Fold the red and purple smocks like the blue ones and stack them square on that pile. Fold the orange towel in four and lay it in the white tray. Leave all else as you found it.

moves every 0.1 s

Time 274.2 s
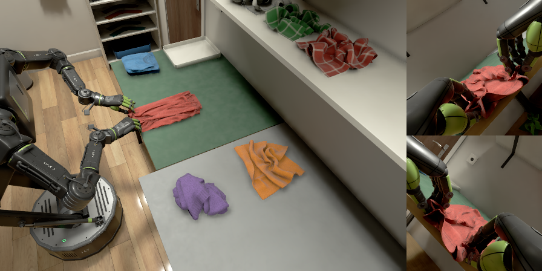C549 R417746475538582544553442562001t515542625i521558627m504558626r487549621l473551609e393707363 L403746502558581501419558499001t517445622i521422625m504436627r487433621l472411609e306703558

R498499499501500500500 L498498499500500499500t501482491m501517495r500503499l500502501
R498499499501501499500
R498498499 L499499499500500499500i500506499m501518493r500501500
R499498500501500499500 L498498499m501518493l501499500
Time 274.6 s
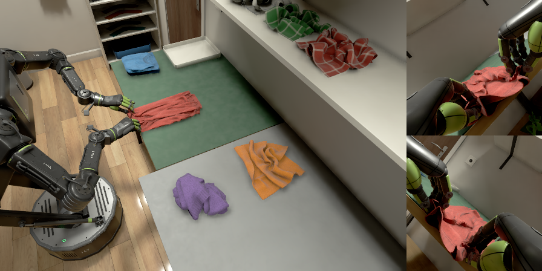C549 R416746475539581545553441561001t515542625i521558627m504558626r487549621l473551609e392708363 L403746502559581501419559499000t518443621i521423625m503436628r487436621l472412610e305704558

R499498500 L498498499500500499500
R498498499 L498498500i500506499r500501500
R498497499501500499500 L498498500500500498500
L498498499r500501500
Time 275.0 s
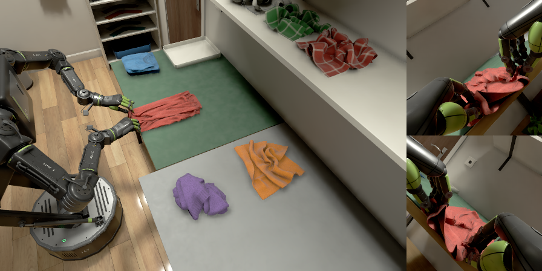C549 R416745475540580546552439560001t515542625i521558627m504558626r487549621l473551609e391708362 L403745502561580501420561499000t519441620i521423625m503441627r487437621l473412610e305704558

R498497499501500499500 L499498499r500501500
L499497499500500499500
Lt498487493r500501500
Li500507499r500501500
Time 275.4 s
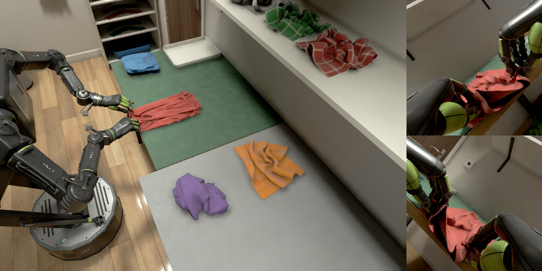C549 R416745474540579546552439559001t515542625i521558627m504558626r487549621l473551609e391709362 L403745502562579501421562499000t520439620i521423625m503444626r488438621l473413610e304704558

hold
Lr500501500
Lr500501500
hold
R499499501
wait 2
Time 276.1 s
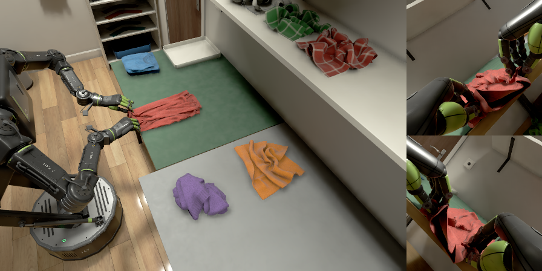C549 R416745475540579546552439559001t515542625i521558627m504558626r487549621l473551609e391709362 L403745502562579501421562499000t520439620i521423625m503445626r488439621l473412610e304704558

Lr500499500
hold
hold
Lr500501500
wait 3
Lr500499500
hold
hold
Lr500501500
hold
hold
Lr500499500
hold
hold
Lr500501500
hold
hold
Lr500499500
hold
hold
Lr500501500
hold
hold
Lr500499500
hold
hold
Lr500501500
hold
hold
Lr500499500
hold
hold
Lr500501500
hold
hold
Lr500499500
hold
hold
Lr500501500
hold
hold
Lr500499500
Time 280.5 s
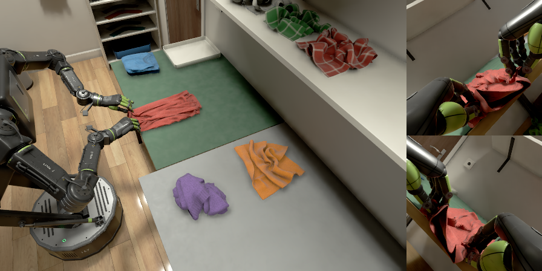C549 R416745475540579546552439559001t515542625i521558627m504558626r487549621l473551609e391709362 L403745502562579501421562499000t520439620i521423625m503445626r488439621l473412610e304704558

hold
hold
Lr500501500
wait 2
Lr499500500
Lr499499500
hold
Lr500499500
hold
Lr500501500
R497497498 L497498499
R493494497501499499500 L493496498500500499500e498497502
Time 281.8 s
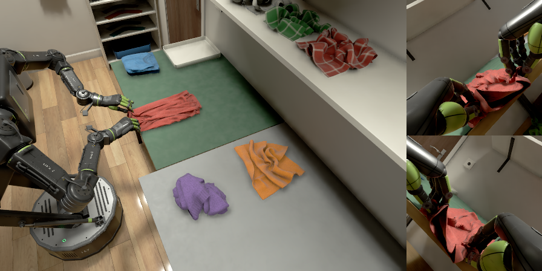C549 R415745475540579546552439559001t515542625i521558627m504558626r487549621l473551609e391709362 L402744502562579501421562499000t520439620i521423625m503445626r488439621l473413610e304704558

R489491495502498499500 L488494496500501498500r500499500
R485489492502498499500 L484491494500502498500
R483488491501498498500 L482492493500502498500
R482488491501498498500 L481492493500502498500m501507497r500501500
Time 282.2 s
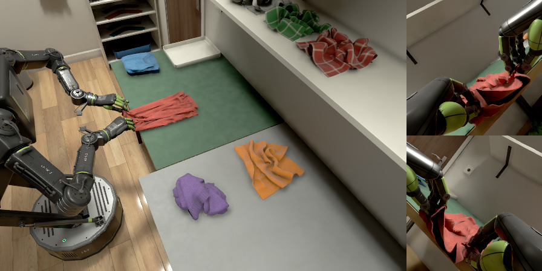C549 R409740472541577549549436559001t515542625i521558627m504558626r487549621l473551609e389708358 L396742500564577500423564501000t520438619i521422625m504447625r488439621l473413610e300703559

R482490491502498499500 L481492493499503498500
R482491491502497499500e496495489 L481493493499503498500
R482492491502497499500e497494489 L481494492500503498500
R482493491501497499500 L480495492500503498500r500499500
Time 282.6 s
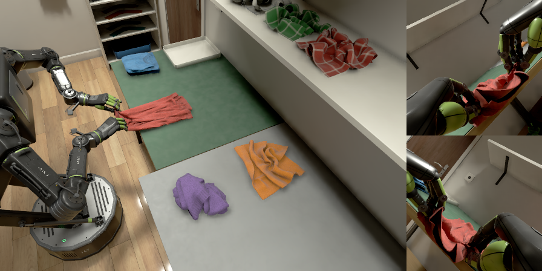C549 R402736468540575553545433559001t515542625i521558627m504558626r487549621l473551609e387706353 L388739497566575497425566504000t520438619i521422625m504448625r488440621l473413610e294703560

R481494490501497499500 L480495492500503498500
R480493490501496499500 L480495492500503498500e489497503
R480494490501496499500 L480496492500504499500r500501500e490495503
R480495491502496499500 L480496492500504499500e488496503
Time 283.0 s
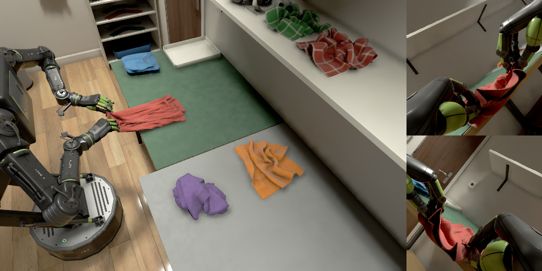C549 R393734464538573556541432561001t515542625i521558627m504558626r487549621l473551609e384705348 L379737493568573493427568508000t520438619i521422625m504448625r488439621l473413610e289702561

R482496491502497499500 L481496492499503499500e488497502
R484497492501497500500 L482497493499503499500
R487498493500497500500 L486498495500503499500r500499500
R490499495500498500500 L490499496
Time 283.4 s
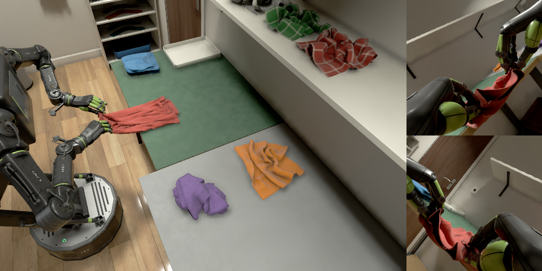C549 R386733461536572559538431561001t516542625i521558627m504558626r487549621l473551609e382704344 L372736490569572490429569511000t520438619i521422625m504448625r488440621l473413610e284700562

R494499497 L495499498500501500500
L498499499r500501500
hold
hold
Lr500499500
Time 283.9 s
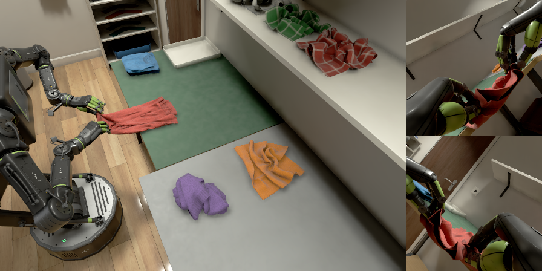C549 R385733460536572559537431562001t516542625i521558627m504558626r487549621l473551609e381703343 L371736489568572489429569511000t520438619i521422625m504448625r488439621l473413610e283700562

hold
hold
R500500500 Lr500501500
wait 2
Lr500499500
hold
B494500500
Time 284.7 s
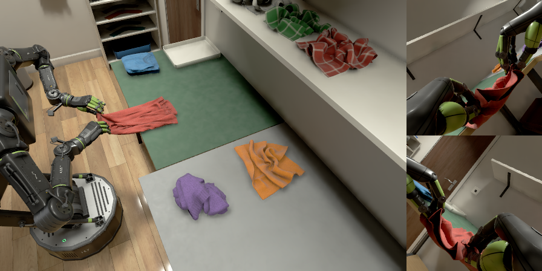C549 R385733460536572559537431562001t516542625i521558627m504558626r487549621l473551609e381704343 L371736489568572489429569511000t520438619i521422625m504448625r488439621l473413610e283700562

Lr500501500 B484500499
B475500499
B476500499
Lr500499500 B487500499
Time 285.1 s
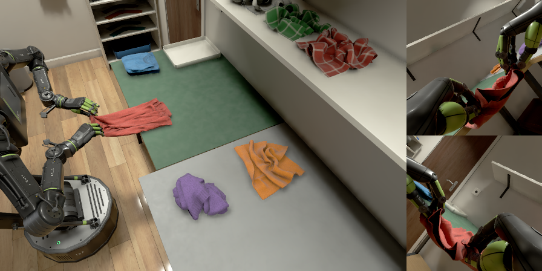C549 R376733456536572559537430561001t516542625i521558627m504558626r487549621l473551609e373704339 L362735485569572489429570512000t521438619i521422625m504448625r488440621l473413610e275700558

hold
hold
Lr500501500
hold
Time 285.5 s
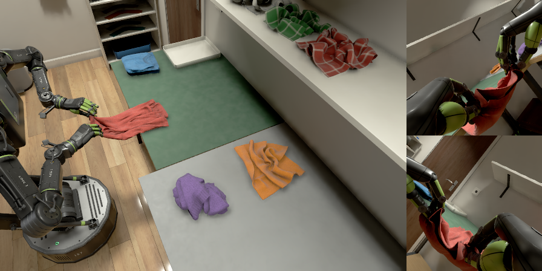C549 R378733456536572559538431561001t516542625i521558627m504558626r487549621l473551609e372704339 L363736486568572489429569511000t521438619i521422625m504448625r488439621l473413610e275700558

hold
hold
Lr500499500
hold
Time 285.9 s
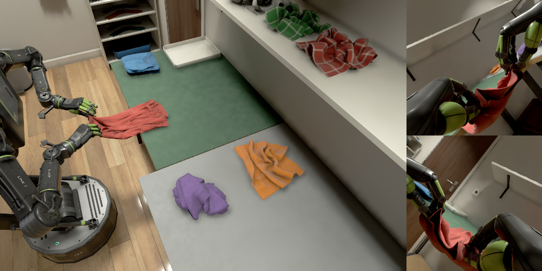C549 R376733456536572559538431561001t516542625i521558627m504558626r487549621l473551609e372704339 L362736485568572489429569512000t521438619i521422625m504448625r488440621l473413610e275700558

hold
Lr500501500
hold
hold
R501493501503501498500 L500494500500499497500r500499500
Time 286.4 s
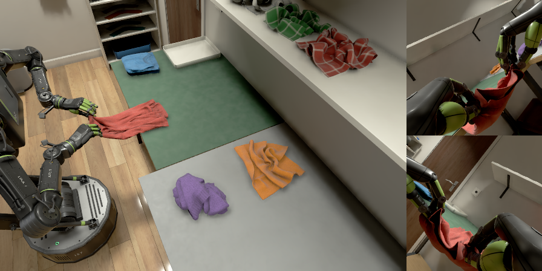C549 R377733456536572560538430561001t516542625i521558627m504558626r487549621l473551609e372704339 L362736485569572489429570511000t521438619i521422625m504448625r488440621l473413610e275700558

R503487502506501496500 L501488501499498493500
R506481503508502495500 L502483502498498491500
R509476505509503494500 L504479503498497490500r500501500
R511475506507503495500 L507478503499496491500
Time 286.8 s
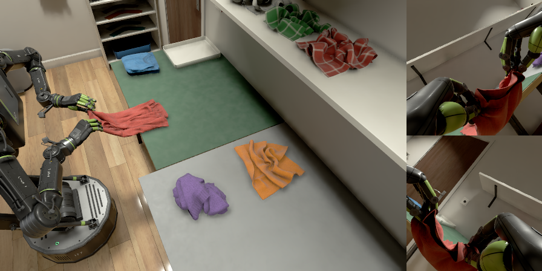C549 R380723458544561566534421551001t516542625i521558627m504558626r487549621l473551609e371705339 L364727486578561491439579507000t521438619i521422625m504448625r488440621l473413610e273701558

R512476507505503497500 L510479504500496493500
R514477508503504498500 L512479505500496496500r500499500
R517478509501504499500e514497512 L514478506500496500500
R518478510498504501500 L517478507500496502500e518493504
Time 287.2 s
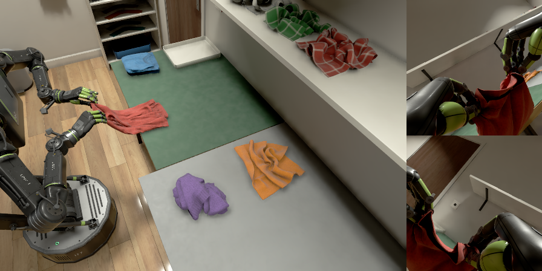C549 R387714461549558565535419547001t515542625i521559627m504558626r487549621l473551609e375705343 L370718489581559496442581503000t521438619i521422625m504448625r488439621l473412610e277701558

R520478510497505502500 L520479508500495503500r500501500
R522480510497505503500 L522480509500495504500
R523483511496504503500 L523482510500496505500
R523486511495503503500 L524485511501497506500r499499500
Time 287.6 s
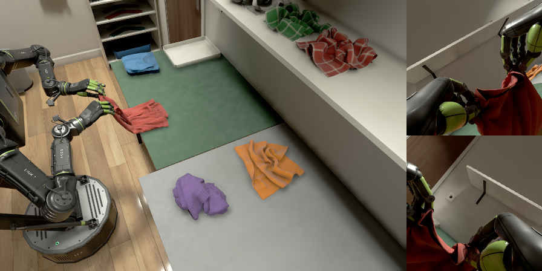C549 R397706466550564558542423549001t515542625i521558627m504558626r487549621l473551609e383702351 L380710493577564501436577499000t521438619i521422625m504448625r488440621l473413610e286698559

R523489511495502504500 L524488511501498507500
R524492512494501505500e517482514 L524490512500499508500e519480505
R525494512492500507500 L524492512499500510500
R527495512491500508500 L525493512499500512500r500501500
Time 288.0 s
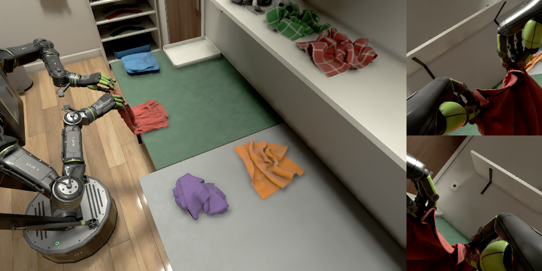C549 R408704471544575550549433556001t515542625i521558627m504558626r487549621l473551609e391694357 L391707499567574501426567498000t521438619i521422625m504448625r487439621l473412610e295690561

R527495513490500509500 L526493512500500514500
R527494514489500510500 L526493512500500515500
R527495513488500510500 L525493513500500515500r500499500
R526496512489500509500 L524495512500500514500
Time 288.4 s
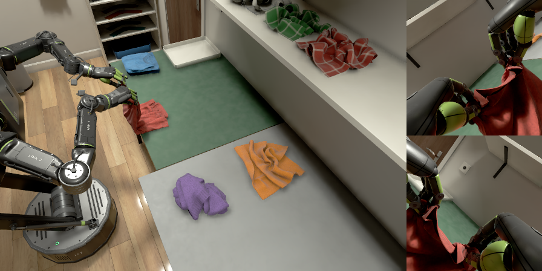C549 R421703477532588536557452566001t515542625i521558627m504558626r487549621l473551609e398684366 L402705505548588501412548499000t521438619i521422625m504448625r488439621l473413610e304680561

R525497512490500509500e511477522 L524497511499500514500e522476496
R524501512490500509500 L524500511499500513500r500501500
R524505512491500508500 L524503511500500512500
R524510512491500507500 L524508511500500512500
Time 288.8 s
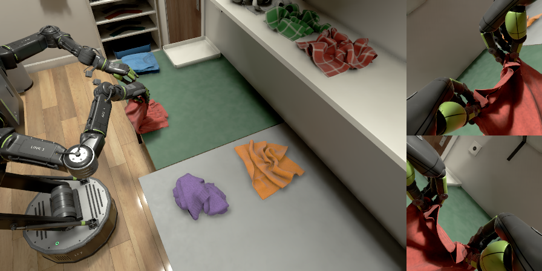C549 R432705482519595523562470572001t515542625i521558627m504558626r487549621l473551609e402676376 L413707509530596500405530499000t521438619i521422625m504449624r488440621l473413610e314671558

R525514512491500507500 L524512511500500511500r500499500
R523517512492499507500 L522516511500501511500
R521520511492499507500 L520517510500501510500
R517521508492500506500 L517518508500500509500r500501500
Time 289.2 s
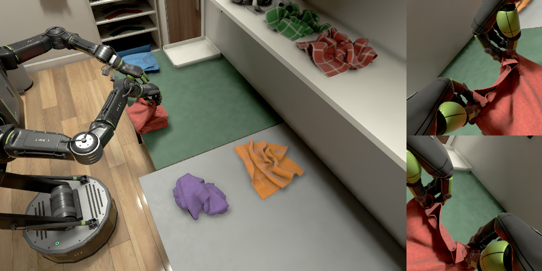C549 R441714487508599510564487576001t515542625i521558627m504558626r487549621l473551609e403675388 L423715514513599500401513500000t521438619i521422625m504449624r488439621l473413610e324670552

R513521506493500505500 L514519506500500508500e518502486
R510521505494500504500 L510520504500500507500e518503486
R509523504495500504500 L508521504501500507500r500499500e514505487
R507525503495500504500 L507524503501500506500e514510486
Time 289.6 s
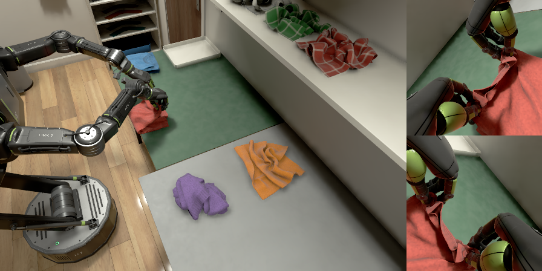C549 R446724489500600501564499577001t515542625i521558627m504558626r487549621l473551609e402677397 L427725516501600500400501500000t521438619i521422625m504449624r488439621l473413610e331671547

R506526503496500503500 L506524502500500505500e512510487
R504525502496500503500 L504524501500500505500r500501500
R502523501497500502500 L502522501500500504500
R500517501498500501500 L500517500500500502500
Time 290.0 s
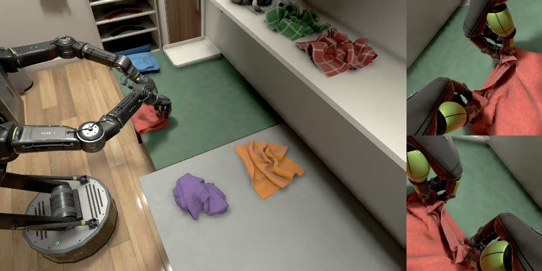C549 R448735490496600495564506577001t515542625i521558627m504557626r487549621l473551609e400681405 L429736517494600499400494500000t521438619i521422625m504449624r488440621l473413610e335675542

R500511500m500491496 L500511500r500499500
R499505499 L499505500501500500500
hold
L499499499r500501500
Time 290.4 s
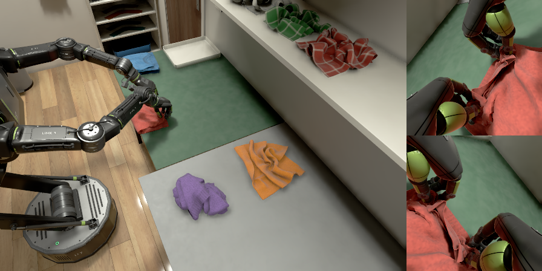C549 R448738490496600495564507577001t515542625i521558627m504557626r487549621l473551609e400682406 L429738517493600500400493500000t521438619i521422625m504449624r488439621l473413610e336677541

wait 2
Lr500499500
hold
R498498499
Lr500501500
hold
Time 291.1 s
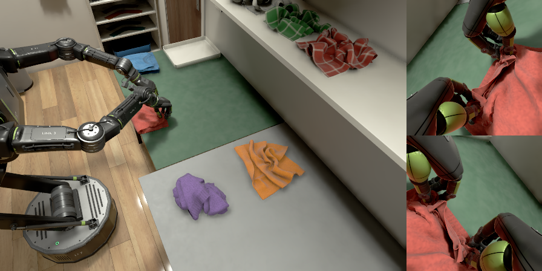C549 R448738490496600495564506577001t515542625i521558627m504557626r487549621l473551609e400682405 L429738517493600500400493500000t521438619i521422625m504449624r488439621l473413610e336677540

hold
R500499501t502523490i499485494m500493497r500502501l499502500 L502499500t497494496m500503498r500499500
R501500502t501506496i500497497m500502499r500510501l498509501 L505498500t495512503i500507500m500493500r500494501l500506501
R502500502t500487500i500510499m500511500r500518501l499518501 L506498500t495531505i500506500m500486500r500490501l501510500
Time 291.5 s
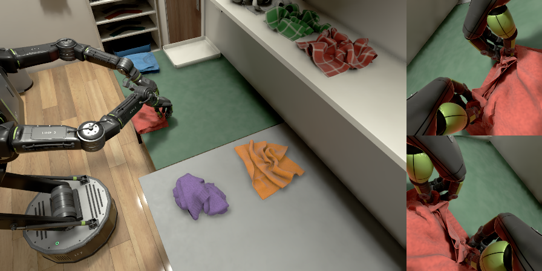C549 R449738491496600495564507577002t515541624i521558626m504559625r487555622l471556610e400682407 L431738517493600500400493500000t520443620i521425625m504446624r488436621l473417611e337677539

R502500502t500480500i500514499m501514500r500521500l500519500 L506498500t495534505i500504501m500481502r500489501l500511499
R501500502t500478500i500515500m500512500r500513499l501513499 L506498500t495536502m501481501l499506499
R501499502500500500500t500488500i500508500r500507499l501507499 L506498500t498524500m500490501l499500499
R501499502t500496500i500502500m500502500l501504499 L506498500t499509500m500497500l500500499
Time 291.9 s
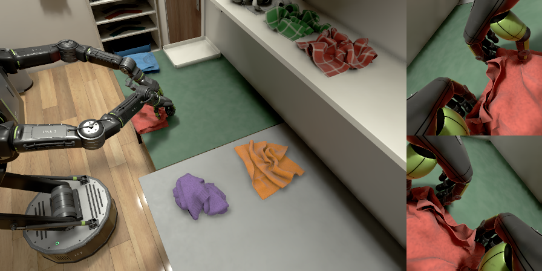C549 R450738492496600495564507577038t515520624i521573625m504573625r487572622l472573609e399682409 L434738518493600500400493500040t515482624i521427626m504426625r488427622l472425610e339677537

R502499502 L506498500t500499500
R502499502t500501500l500501500 L506498500
R501498501501500499500 L505498500500499499500
R501498501 L505498500500500498500
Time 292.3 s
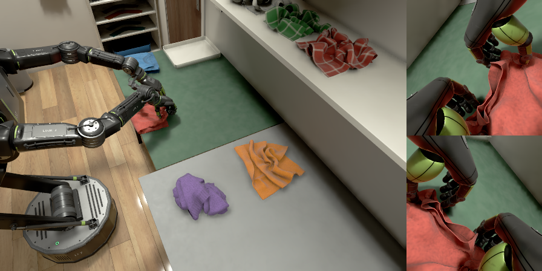C549 R451738493496600496564506577037t515521624i521573625m504573625r487573622l472575609e398682411 L437738518494600500400494500037t515479624i521428626m504427625r488427622l473425609e341678534

R501499500502500498500 L505498500500500497500
R501499501503500498500 L505498501500500497500
R502499500502500498500 L505498501500500497500
R500498500501500499500 L503498500
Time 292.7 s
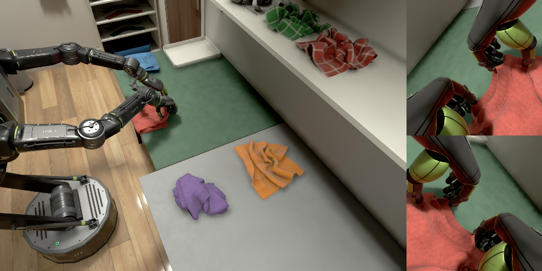C549 R452738494499600498564502577037t515521624i521573625m504573625r487573622l472575609e399683410 L440737518498600500400498500037t515479624i521428626m504427625r488427622l473425609e342678532

hold
hold
hold
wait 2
R505498502502500498500 L505498502500500497500
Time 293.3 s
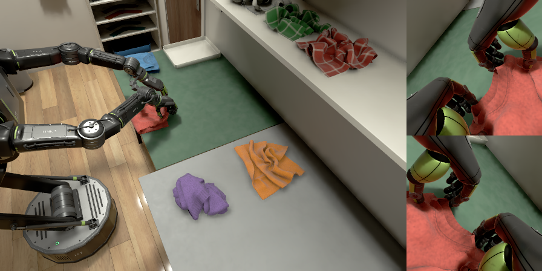C549 R452738494499600499564501577037t515521624i521573625m504573625r487573622l472575609e399683410 L440737519499600500400499500037t515479624i521428626m504427625r488427622l473425609e342678532

R511497505504500496500 L511497506500500494500
R512495505507500494500e500499502 L512495506500500491500
R511491503508500493500e502500495 L511492507501500490500
R507483499508500493500e504500487 L504485507501500490500
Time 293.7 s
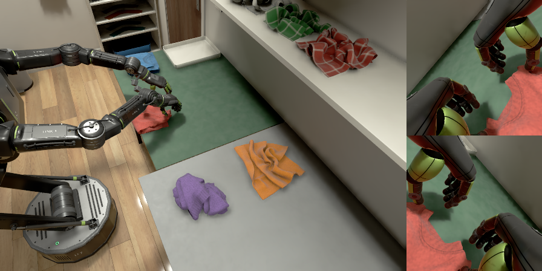C549 R458736496508599509564488576037t515521624i521573625m504573625r487573622l472575609e399683409 L447735522512599500401512500037t515479624i521428626m504427625r488427622l473425609e342679532

R502477495508500494500 L496479506500500490500
R500472491507500494500 L492474507500500491500e485493521
R499472490507500494500 L491475507500500491500e484492520
R499478490507500494500 L492480506500500491500
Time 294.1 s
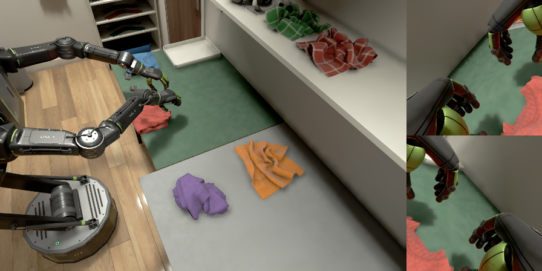C549 R459724493517596520562474574037t515521624i521573625m504573625r487573622l472575609e401681398 L444724525526597501403526500037t515479624i521428626m504427625r488427622l473425609e335677541

R498486490507501495500 L491487504499500491500
R494491489508501494500 L488491502499500490500
R490492488508500493500 L485493500500499490500
R486493486508501493500 L481494497500499489500
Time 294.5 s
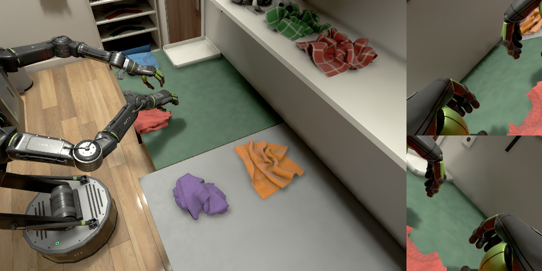C549 R457720489527591531559459569037t515521624i521573625m504573625r487573622l472575609e401685387 L440720526540591501409540499037t515479624i521428626m504427625r488427622l473425609e326679549

R483493485508501493500 L477494494500499489500
R479495484508502493500 L474495493500498489500
R475496483509502493500 L472496491500498489500
R473497482509502493500 L470497490500498489500
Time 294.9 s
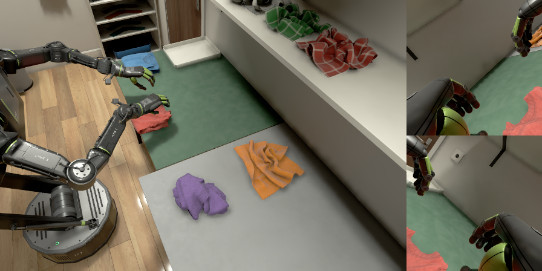C549 R448717482538583541556444561037t515521624i521573625m504573625r487573622l472575609e396694374 L429718523556583502417556497037t515479624i521428626m504427625r488427622l473425609e314690554

R472498481509502492500e481526474 L468498489501498488500e470527502
R472499482508503492500 L469499488501497489500e472525500
R474499483507503493500 L472499488501497491500
R480500487505502495500 L479500491501498493500
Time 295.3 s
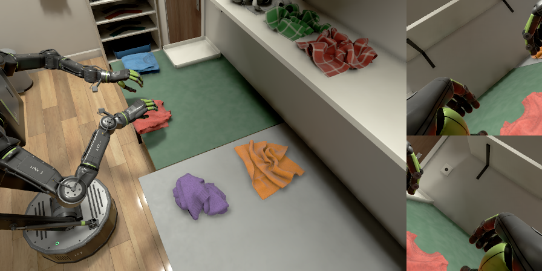C549 R437717474548573549551431552037t515521624i521573625m504573625r487573622l472575609e387706364 L416717519568573506427568494037t515479624i521428626m504427625r488427622l473425609e301701554

R486500492503501497500 L486501494500499495500
R493500496 L493501496500500497500
R498500499
L499499499
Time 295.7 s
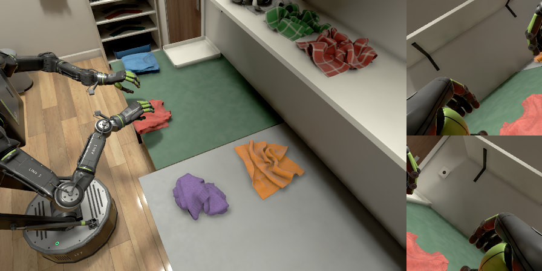C549 R434717473550571550550430550037t515521624i521573625m504573625r487573622l472575609e384709361 L414717518571570506430571494037t515479624i521428626m504427625r488427622l473425609e297705553

hold
R498499499501500499500t500494500i500506500m500506500r500506500l500506500 L498499499t500506500i500494499m500494500r500494500l500494500
R492501497501498499500t500486500i500514500m500514500r500514500l501512500 L493501496500502500500t500514500i500486499m500486500r500487500l500488501
R486503494501496499500i500512500 L487504493500503499500i500487500r500487500
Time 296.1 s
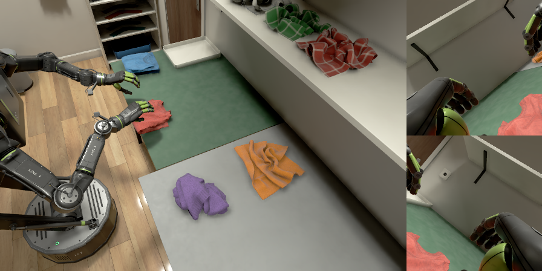C549 R432717472549570551549429551055t515512624i521582625m504582626r487583622l473584610e383709360 L412718516571570505430571495055t515488624i521418625m504418625r488418622l472415610e296705553

R479507491501495499500 L480507489500505498500t500508500m500493500
R474510491501494499500l500502500 L476509486500506498500i500498500l500497499
R475511492501494499500l499502500 L478511485500506498500
R477512494502494499500 L481513486500506498500
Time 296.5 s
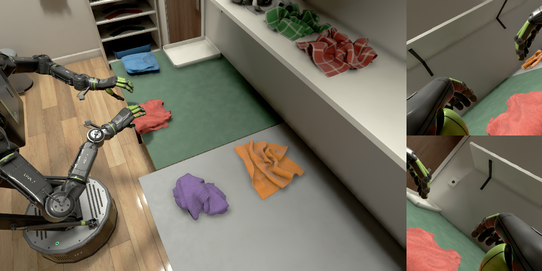C549 R422722469546568557543427553064t515507624i521586625m504586625r487587622l473589609e377712354 L403722510573568499432573501064t515493624i521414625m504414625r488413622l472411609e287708553

R480514496501495499500e487506490 L484514487500505499500e486506497
R483515498501496499500e489506494 L487514488500504499500e489506496
R486516500501496500500e488510498 L491515489500504499500
R489516502e488512501 L494516491
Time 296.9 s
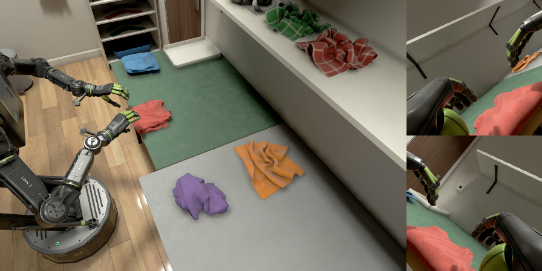C549 R415729469543567560539426555064t515507624i521586625m504586625r487587622l472589609e372715351 L398729505574567495433574506064t515493624i521414625m504414625r488413622l472411609e282712551

R492517505500499500500e489513505 L498517492500501500500
R494518507e489514508 L501519492499501500500
R496521508e488516511 L503521492
R498520511e489516513 L506520493
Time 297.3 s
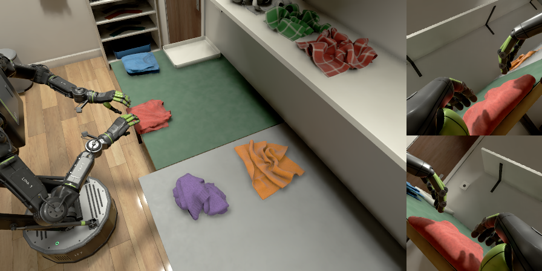C549 R413738472542567561539426555064t515507624i521586625m504586625r487587622l472589609e367722354 L399738502574567493433574506064t515493624i521414625m504414625r488413622l472411609e281718546

R502517514e494514517 L511516495
R506512515e498510518 L515512496
R507511512e498508515 L513511499
R505512507e495508511 L508512500
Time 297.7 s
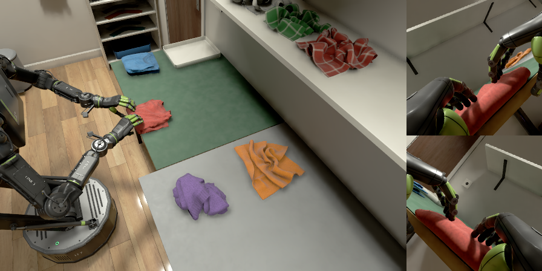C549 R416745478543567560539426555064t515507624i521586625m504586625r487587622l472589609e365727361 L405745501574567493433574505064t515493624i521414625m504414625r488413622l472411609e285723540

R502514503e490509508 L503515500
R500515500e486510507 L501515499
R499514500e486510506 L499514499
R499512500e489508505 L499512500
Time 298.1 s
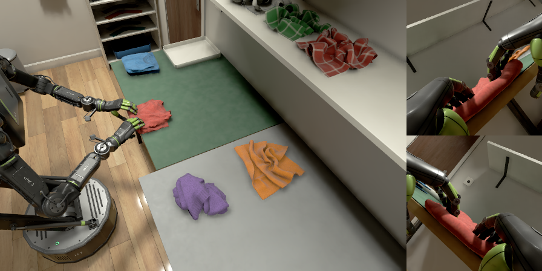C549 R416750478543567561539426555065t515507624i521587625m504587625r487587621l472589609e359731365 L406750501574567493434575505066t515493624i521412625m504412625r488413622l472411609e284727535

R499507500e494504503 L499509500500500500500
R500504499500500500500m500499500e498501500 Li500503500
Re501500500 Li500505500m500504500
Ri500496500 Li500506501r499502499
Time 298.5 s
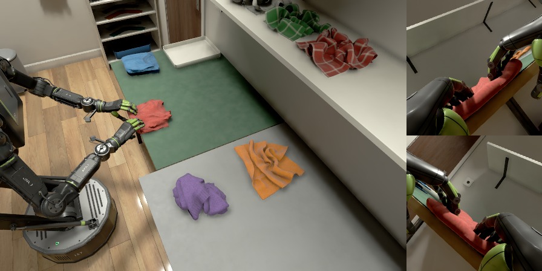C549 R416751478543566561538425554066t515507624i521589625m504588625r487588621l472589609e358732365 L405751501575566494435575506067t515493624i521411625m504411625r487412621l472411609e283729532

Rm500498499r501499500 Li500506501m501505500
Rm500497499 Li500507501m501506501
Ri500495501
Rr500498500 Li500507500
Ri500494501m500498500 Li500507500m500506500
Li500508500m500507500r501501501
Ri500494500m500498501
hold
Li500508500
Ri500494500 Lm500507500r500501500
hold
Rr499499501
Li500508500m501507500
Lm501508500
R499503500i500494500r500499500 Li500509501
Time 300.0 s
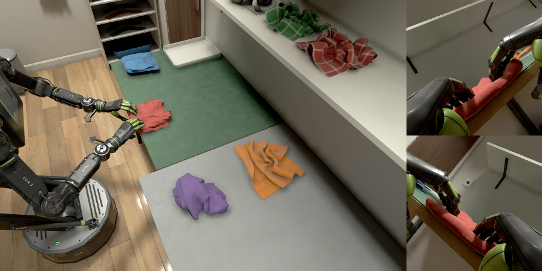C549 R416751478543566561538425554064t515507624i521587625m504586626r487587622l472589609e358732365 L406750501575565494435576505065t515493624i521413625m504413625r488413622l472411609e283729532

R498503499 L498506499
R496503498m500499499r500499499 L495506498
R494502497 L493506496
R492502497 L491506495r499500499
